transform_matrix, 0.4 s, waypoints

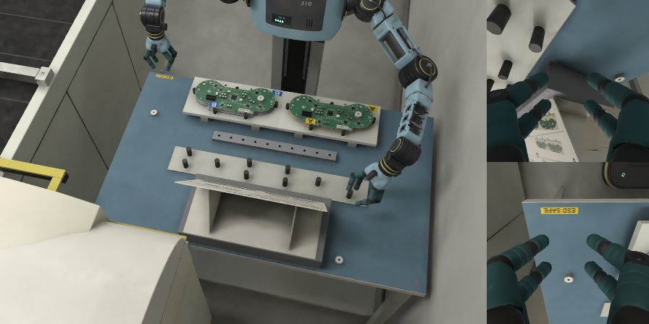R 226 -473 101, 10 0 -99, -1 100 0, 41, tips 18 -28 131, 19 29 131, -19 29 131, -19 -28 131. L 622 311 107, 31 -43 -85, 81 59 0, 41, tips 19 28 131, 19 -29 131, -19 -28 131, -19 28 131. Base. Camera 1381 155 1526, -49 -14 -86, -23 97 -3
right matrix: -0.995 -0.013 0.103 0.226 -0.013 1.000 0.002 -0.473 -0.103 0.001 -0.995 0.101; gripper: 0.041; thumb: 0.018 -0.028 0.131; index: 0.019 0.029 0.131; middle: -0.019 0.029 0.131; ring: -0.019 -0.028 0.131
left matrix: -0.496 0.810 0.314 0.622 0.687 0.587 -0.429 0.311 -0.532 0.003 -0.847 0.107; gripper: 0.041; thumb: 0.019 0.028 0.131; index: 0.019 -0.029 0.131; middle: -0.019 -0.028 0.131; ring: -0.019 0.028 0.131
base: 0.000 0.000 0.000

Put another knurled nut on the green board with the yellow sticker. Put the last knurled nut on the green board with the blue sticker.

left matrix: -0.493 0.814 0.307 0.622 0.690 0.581 -0.431 0.311 -0.529 -0.001 -0.848 0.107; middle: -0.019 -0.029 0.131; ring: -0.019 0.029 0.131
base: 0.099 0.001 0.002
